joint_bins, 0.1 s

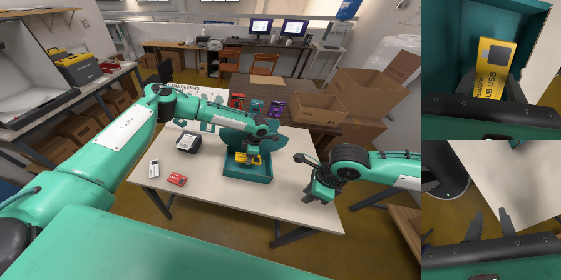R joints 111 60 -126 134 86 -71 0, 409 -269 178, -1 0 -100, 94 -34 -1, 30. L joints 90 5 -110 80 94 -71 -13, 585 -67 106, -1 1 -100, -100 -6 1, 53. Torso joints 748. Base. Camera 134 15 679, 67 16 -73, 24 -97 0

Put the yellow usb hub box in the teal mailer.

128 128 128 128 128 128 128 69 128 128 128 128 128 128 128 101 128 128 128 128
